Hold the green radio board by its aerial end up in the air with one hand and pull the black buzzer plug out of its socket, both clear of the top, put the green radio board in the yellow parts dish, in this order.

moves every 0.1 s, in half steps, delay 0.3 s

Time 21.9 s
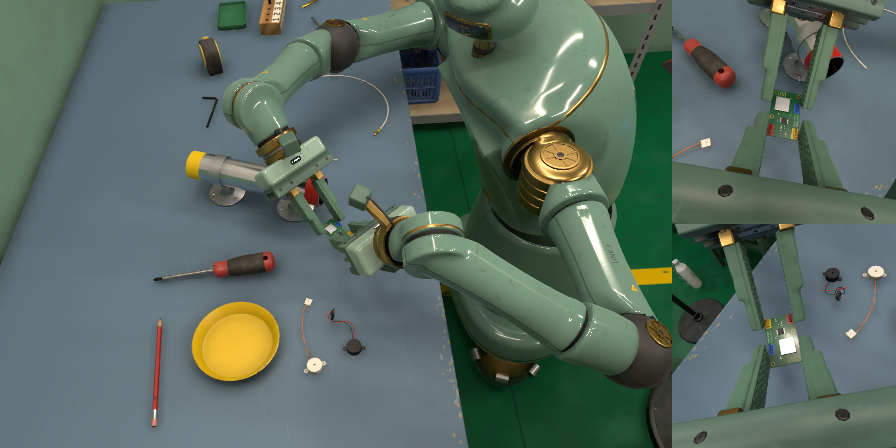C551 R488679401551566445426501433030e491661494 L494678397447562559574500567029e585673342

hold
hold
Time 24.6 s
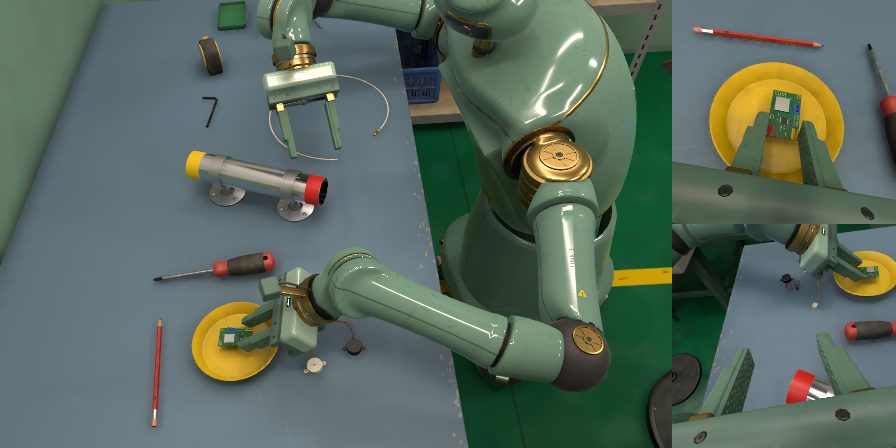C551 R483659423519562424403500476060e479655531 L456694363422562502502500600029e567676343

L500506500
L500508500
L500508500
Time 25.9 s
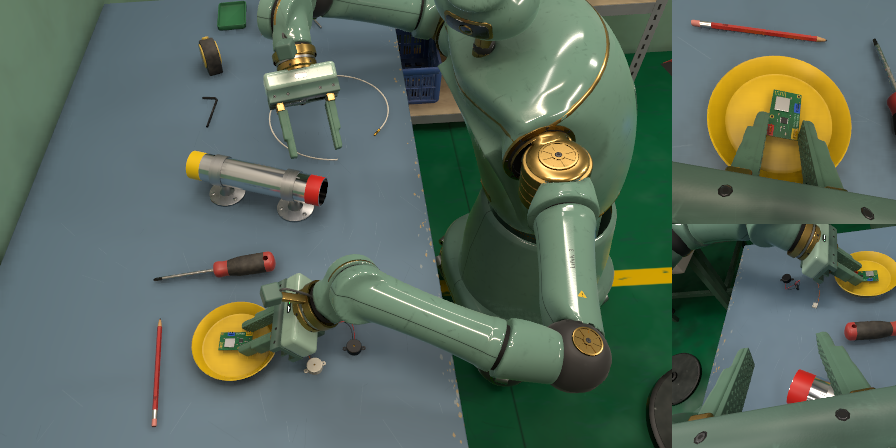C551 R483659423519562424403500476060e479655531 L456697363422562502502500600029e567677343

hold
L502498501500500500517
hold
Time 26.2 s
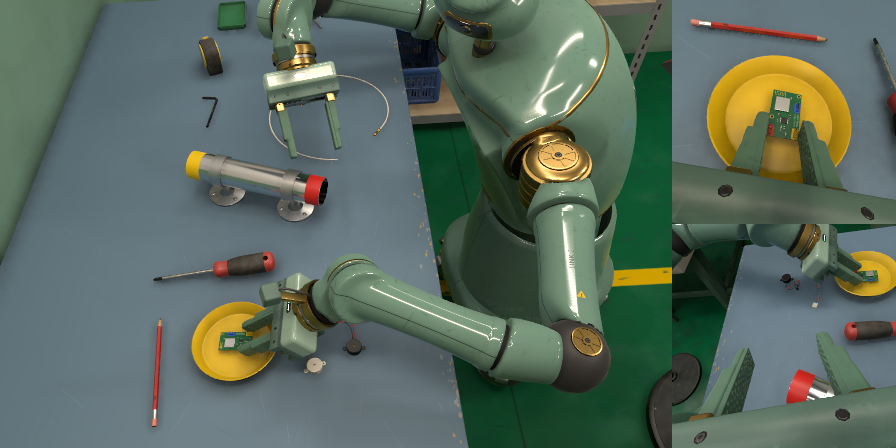C551 R483659423519562424403500476060e479655531 L456697363422562502502500600029e567677343

hold
L500494500
L503480499
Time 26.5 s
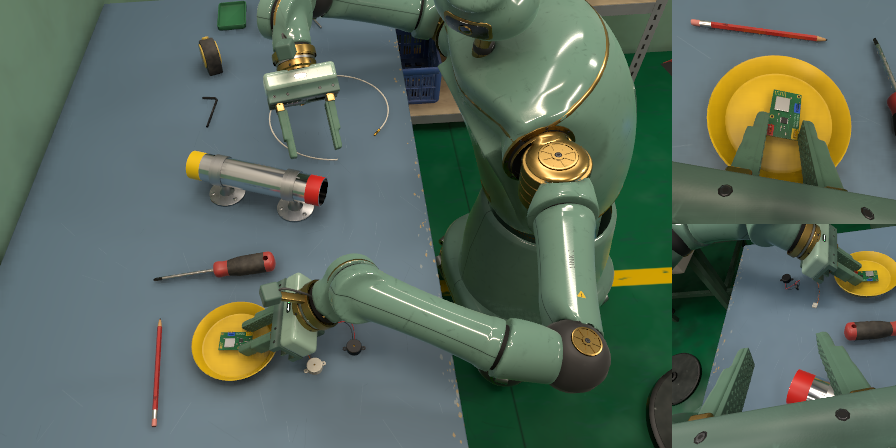C551 R483659423519562424403500476060e479655531 L456697363422562502502500600044e567677343

L504462500
L514444499
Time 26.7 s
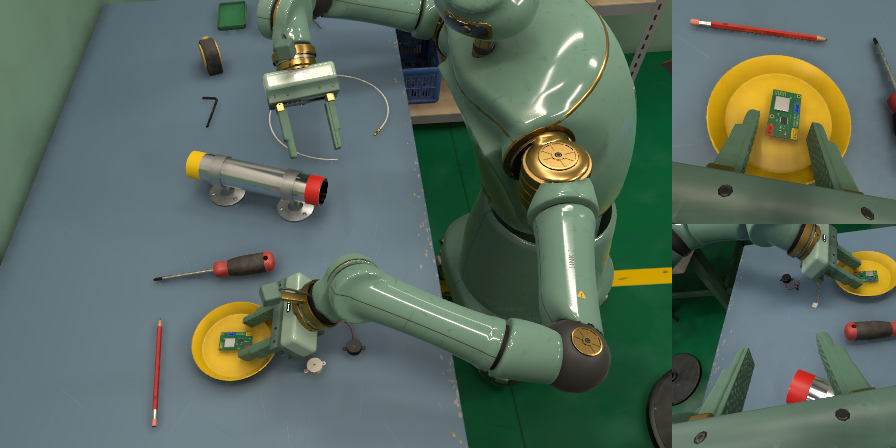C551 R483659423519562424403500476060e479655531 L456697363422562502502500600046e567677343

L521432501
L531430499
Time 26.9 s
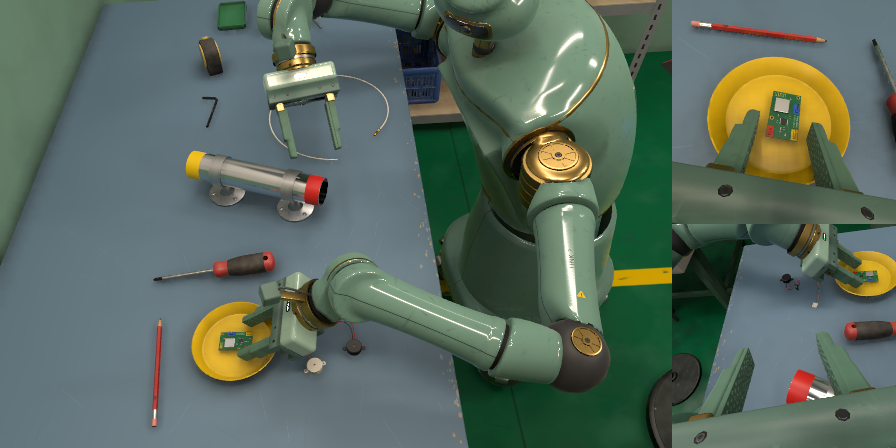C551 R483659422519562424403500476060e479655531 L456695363422562502502500600046e567676343

L535438500
L535450500
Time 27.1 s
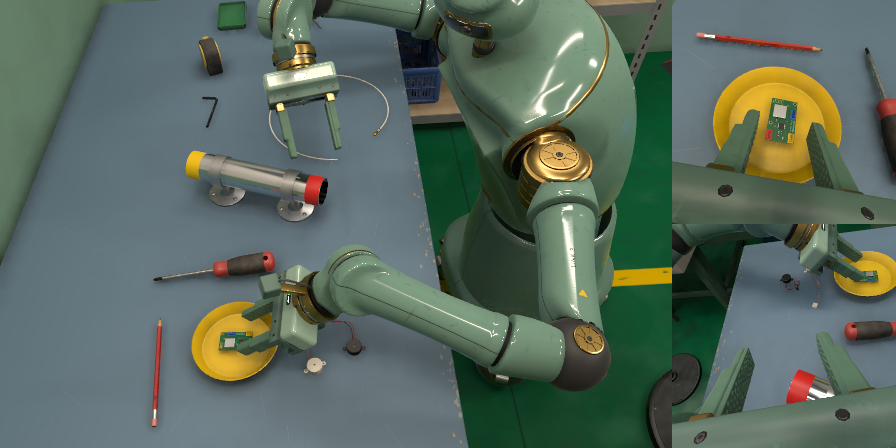C551 R483659423519562424403500476060e479655531 L458689363422562502502500600046e567674343

L530462501
L517478499
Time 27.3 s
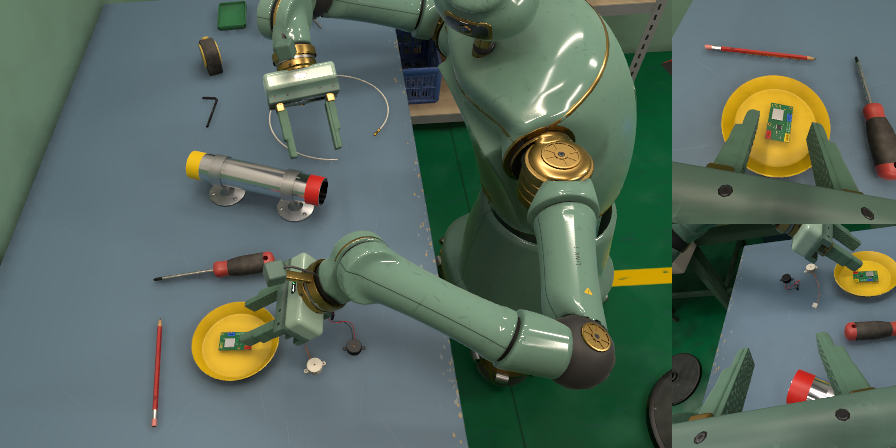C551 R483659423519562424403500476060e479655531 L461682363422562502502500600046e569673343

L507492500
hold
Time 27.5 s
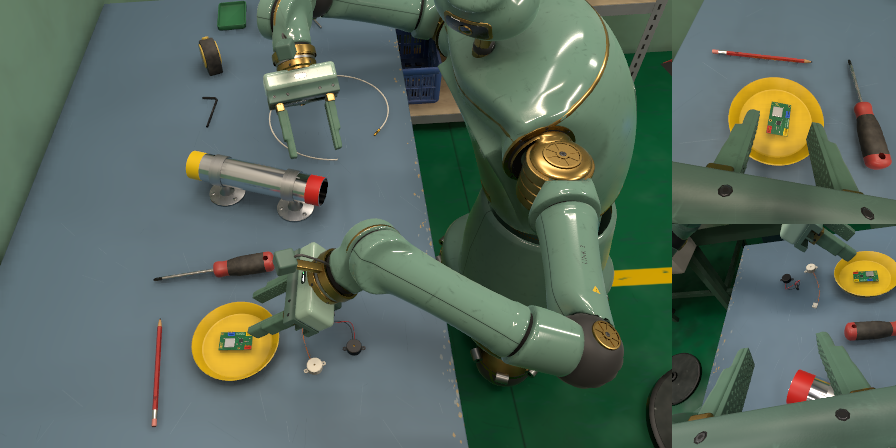C551 R483659423519562424403500476060e479655531 L464677363422562502502500600046e571672343

hold
hold
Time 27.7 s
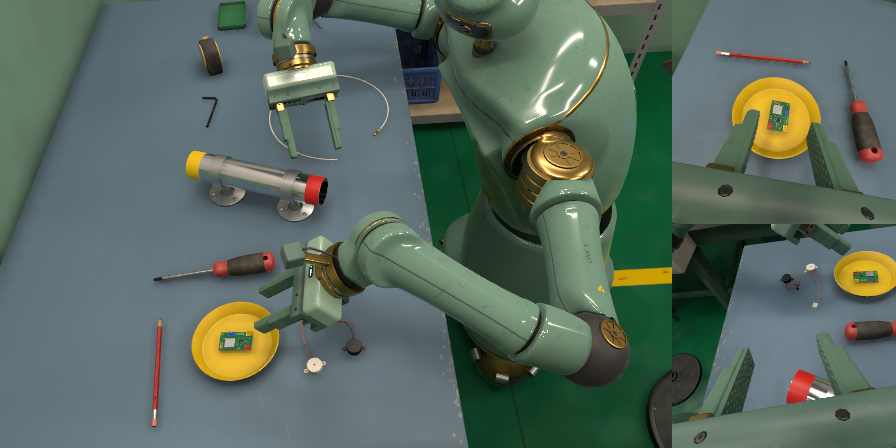C551 R483659423519562424403500476060e479655531 L466676362422562502502500600046e571672342

hold
hold
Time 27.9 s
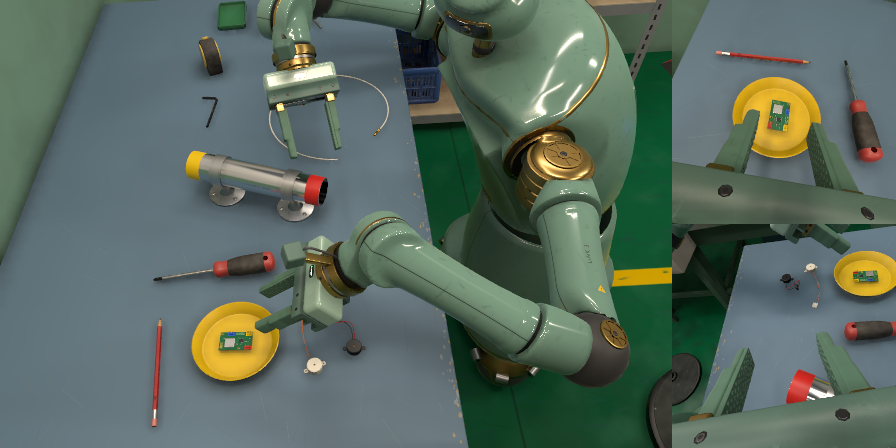C551 R483659423519562424403500476060e479655531 L466676362422562502502500600046e571672342

hold
hold
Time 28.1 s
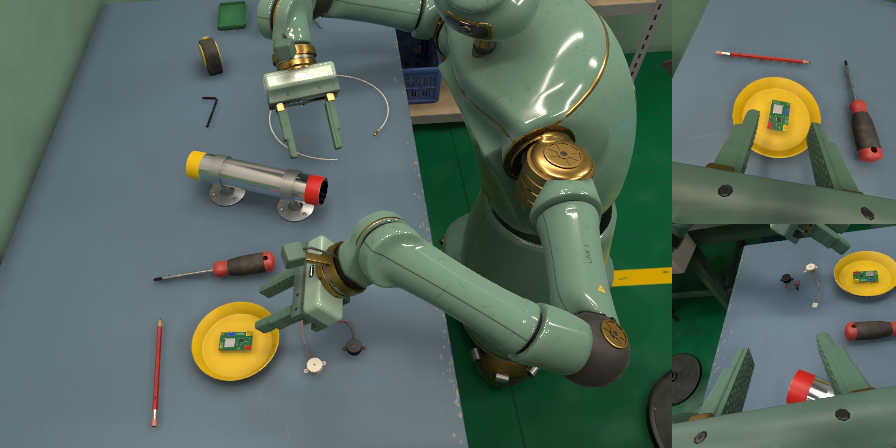C551 R483659423519562424403500476060e479655531 L466676362422562502502500600046e571672342

hold
hold
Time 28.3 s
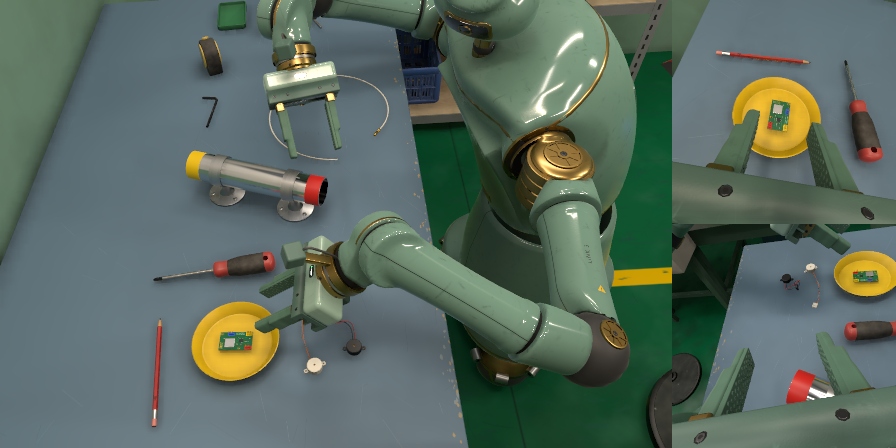C551 R483659423519562424403500476060e479655531 L466676362422562502502500600046e571672342

hold
hold
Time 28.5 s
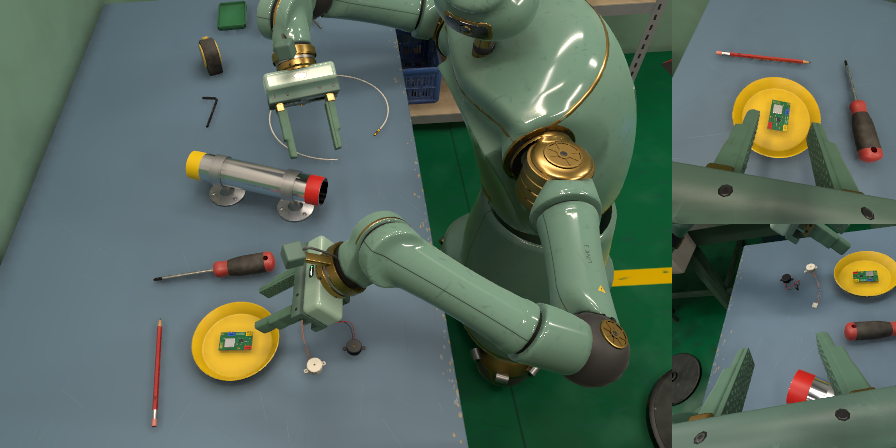C551 R483659423519562424403500476060e479655531 L466676362422562502502500600046e571672342

done
